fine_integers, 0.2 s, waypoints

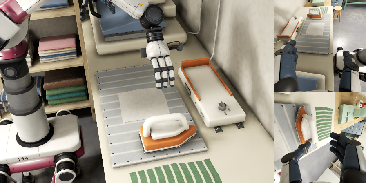R 603 -448 1098, 0 -64 -77, 0 -77 64, 54, tips 0 -37 145, 23 35 146, 0 35 146, -23 35 146. L 443 121 1138, 14 -79 -59, -99 -7 -14, 126, tips 0 76 145, 23 -74 147, 0 -74 147, -23 -74 147. Camera 364 -1320 1756, 13 78 -61, 98 -20 -4
60316,-44845,109824,24435,-22,16,5353,0,-3652,14454,2303,3471,14611,0,3471,14611,-2303,3471,14611,44258,12131,113792,17073,-17115,10037,12610,0,7575,14485,2303,-7410,14652,0,-7410,14652,-2303,-7410,14652

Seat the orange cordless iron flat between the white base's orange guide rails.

60327,-44879,107576,24433,-14,35,5374,0,-3697,14459,2303,3506,14616,0,3506,14616,-2303,3506,14616,44295,12085,111648,17073,-17121,10038,12610,0,7575,14485,2303,-7410,14652,0,-7410,14652,-2303,-7410,14652
